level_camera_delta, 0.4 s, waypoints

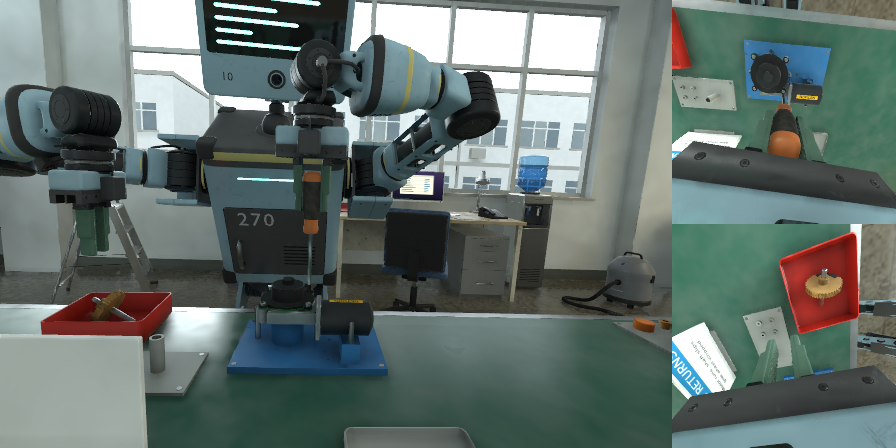R -388 132 542, 0 100 -1, -3 1 100, 19. L -38 51 557, 0 100 1, 99 0 -10, 29. Base. Camera 318, 1 15 99, 100 -4 0

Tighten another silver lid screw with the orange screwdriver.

R500499500 L495499500499392500471 B500500500
